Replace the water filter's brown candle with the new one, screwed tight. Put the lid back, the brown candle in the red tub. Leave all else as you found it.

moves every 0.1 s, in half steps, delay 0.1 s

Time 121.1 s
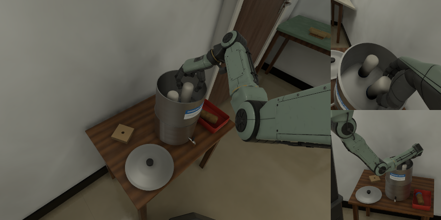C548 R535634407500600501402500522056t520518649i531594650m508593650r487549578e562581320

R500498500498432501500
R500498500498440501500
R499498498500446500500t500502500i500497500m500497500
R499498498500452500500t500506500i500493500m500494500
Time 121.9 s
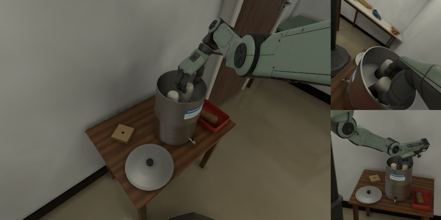C548 R534634407500600500418500443043t520525649i531587651m508588650r487549579e558555346

R500500500500496500500t501522495i498486497m500488496r500500497
Rt503535489i498479495m499481494
Rt503537488i498479495m499481494r500500496
Rt503538487i498478494m499480493r500500497
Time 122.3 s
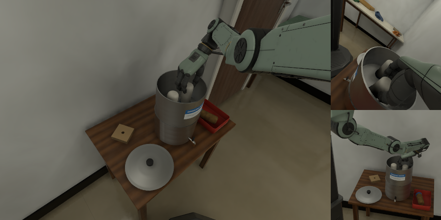C548 R534634407500600500419500441041t520526649i531586650m508587650r487549577e558553347

Rt503538487r500500497
Rr500500497
Rr500501497
R502500499500510500500t503537488m500481494r500501497
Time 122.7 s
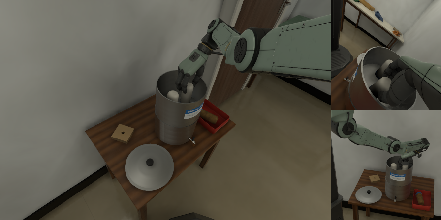C548 R534634407500600500419500441040t520527649i532585650m508586650r487549573e558553347

R502500499500528500500t503535489i497480495r500501497
R502498499500542500500t503533489i497481495m500482494r500501497
R500500500500552500500t503532490i497482495m499483494
R500500500500556500500t503530491m499484495r500501498
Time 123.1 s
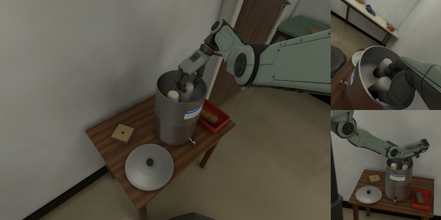C548 R534634407500600500410500457040t519527649i531585650m509587650r487550570e560562340

R502500499501560502500i498483496r500501499
R500500500501568502500
R501500502500574500500i498482496
R501500502500578500500
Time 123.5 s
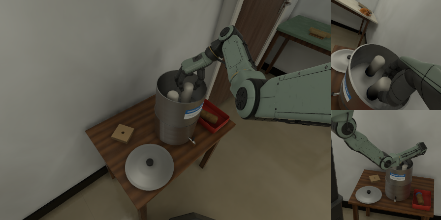C548 R534634407500600500400500503040t520527649i532585650m508586650r487551568e562576326

R500500500500580500500
R500500500502578499500
R502500499502574499500
R503500501500570500500
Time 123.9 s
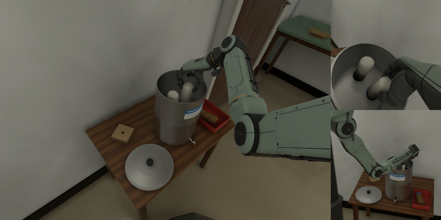C548 R534634407500600500419500558040t520527649i532585650m508586650r487551568e561588309

R501500502500560500500
R501498502500548500500t501524494i498486496m500488496
R503498501500528500500t500509498i499495499m500495499
R503498501500506500500t499500500i500501500m500501500
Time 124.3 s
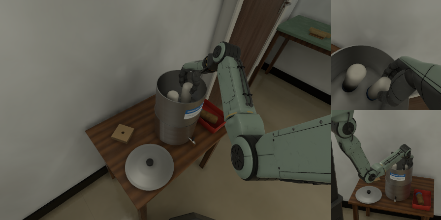C548 R534634407499600500453500588040t521526649i532585650m508586650r487551568e558592298

hold
R502498499500492500500t499500500i500501500m500501500
R500498500500476500500i500501500m500501500
R500500500500458500500t500498500i500502500m500503500
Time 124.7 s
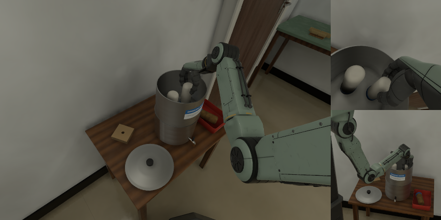C548 R534634407499600500455500589044t521524649i532588651m508588650r487551568e558592298

R500502500500442500500t500494500i499506500m500506500r500499503
R500502500500432500500t499492499i499508499m500506499r500499506
R500500500498428501500t499495500i499504500m500503500r500497508
R500500500498424501500t499499500i499501500r500498508
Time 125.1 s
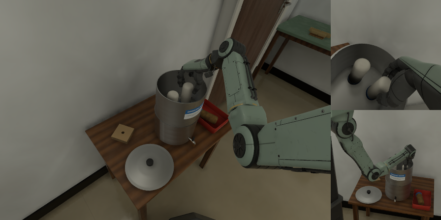C548 R534634407500600501423500564054t520519649i531593650m508593650r487550570e560589306

R500498500500420500500t499502500r500499507
R500498500500426500500t500505500i500496500m500496500r500500504
R499498498498440501500t500508500i500493500m500493500
R499500498498460501500t500511500i500490499m500490499
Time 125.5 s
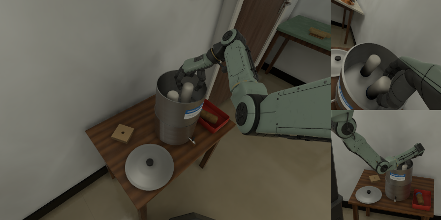C548 R534634408500600501400500507053t519520649i531593650m508592650r487548580e562576326

R499500498497480499500t500509500i500493500m500495500
R499498498499492498500t500498500i500498500m500499500
R502500499500496500500t501513497i499492498m499493498r500500498
R502500499500512500500t503528492i498485496m499486495r500500496
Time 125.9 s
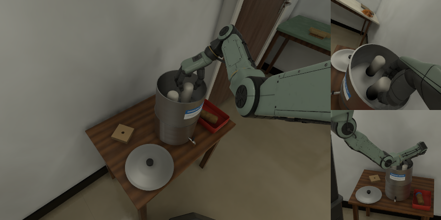C548 R534634407500600500400500492044t519525649i531588651m508588650r487548580e562574329

R502500499500536500500t504539487i498480494m499481493
R502498499500556500500t504537488r500500496
R500498500500570500500t504537488i498479495m500481494r500500497
R500498500500576500500r500500497
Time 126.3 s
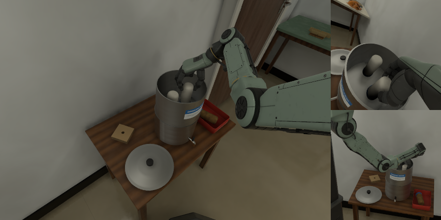C548 R534634407500600500401500516040t519527648i531586650m508586649r487548576e562579322

R500498500500576500500r500501497
R500498500502574499500
R500498500502570499500r500501497
R500498500502564499500
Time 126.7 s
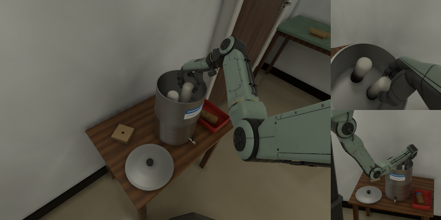C548 R534634407500600499426500567040t520527648i532586650m508586650r487549572e560589306

R500498500500554500500t503529491i497484496m499485495r500500498
R500498500501532502500t501512498i499494499m500494499r500500501
R500498500500508500500t499500500i500501500m500501500
Rt500499500
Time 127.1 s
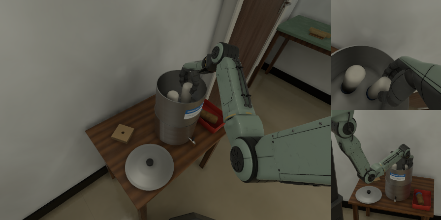C548 R534634407499600500456500590041t520526648i532586650m508586650r487550570e558592298

R501498502500494500500i500501500
R500498500500476500500m500501500
R500500500500458500500t500499500i500502500m500503500
R500502500500442500500t499494500i500506500m500507500r500499502
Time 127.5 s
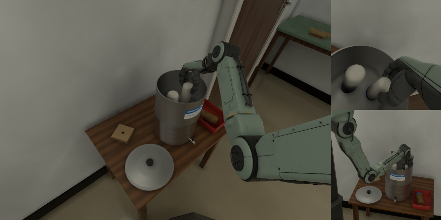C548 R534634407500600500449500586045t520524649i532588650m508588650r487550571e558592299

R502500499500432500500t499493500i499506500m500507500r500499505
R500500500500428500500t500495500i499503500m500503500r500499506
R500500500498424501500t500499500r500500506
R500500500498422501500t500502500r500500504
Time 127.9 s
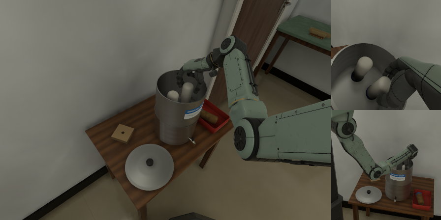C548 R534634407501600501415500553057t519518649i531594650m508595650r487549575e561587310

R500500500498428501500t500506500i500496500m500496500
R500500500498440501500t500509500i500492500m500493500
R500498500498460501500t500511500i500493500m500490500
R499498498500480500500t500504500i500494500m500494500
